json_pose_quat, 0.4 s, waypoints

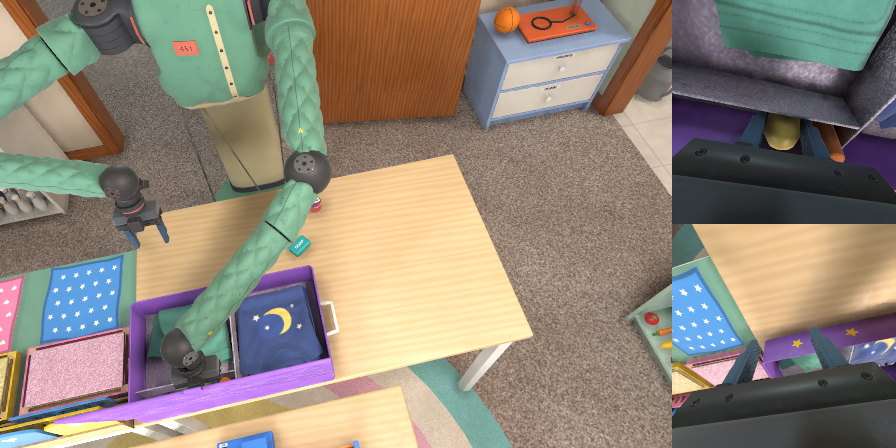R 592 -242 952, 24 0 -97, 0 100 0, 69. L 988 -145 820, 25 0 -97, 0 100 0, 43. Base. Camera 1317 193 2048, -52 6 -85, 19 98 -5
{"right": {"position": [0.592, -0.242, 0.952], "rotation": [0.123, 0.000, 0.992, 0.000], "gripper": 0.069}, "left": {"position": [0.988, -0.145, 0.820], "rotation": [0.124, 0.000, 0.992, 0.001], "gripper": 0.043}, "base": [0.000, 0.000, 0.000]}

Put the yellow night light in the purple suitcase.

{"right": {"rotation": [0.125, 0.001, 0.992, 0.001]}, "left": {"position": [0.988, -0.145, 0.802], "rotation": [0.123, 0.001, 0.992, -0.001], "gripper": 0.036}}
